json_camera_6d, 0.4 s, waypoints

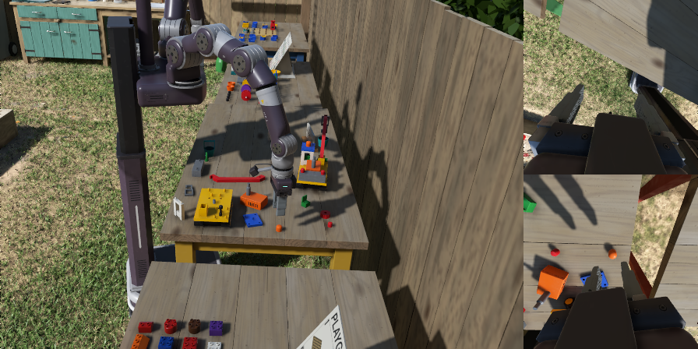R 56 110 1515, -5 88 46, 19 46 -86, 38. L -313 -541 2331, -4 89 46, 26 45 -85, 94. Base. Camera 1677, 4 -89 -46
{"right": {"position": [0.056, 0.110, 1.515], "rotation": [0.979, -0.045, 0.197, 0.195, 0.464, -0.864], "gripper": 0.038}, "left": {"position": [-0.313, -0.541, 2.331], "rotation": [0.964, -0.086, 0.250, 0.262, 0.453, -0.852], "gripper": 0.094}, "base": [0.000, 0.000, 0.000]}

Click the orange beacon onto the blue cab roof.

{"right": {"position": [0.062, 0.125, 1.523], "rotation": [0.979, -0.057, 0.195, 0.199, 0.463, -0.864], "gripper": 0.038}, "left": {"position": [-0.313, -0.541, 2.330], "rotation": [0.964, -0.087, 0.250, 0.262, 0.453, -0.852], "gripper": 0.094}, "base": [0.000, 0.000, 0.000]}
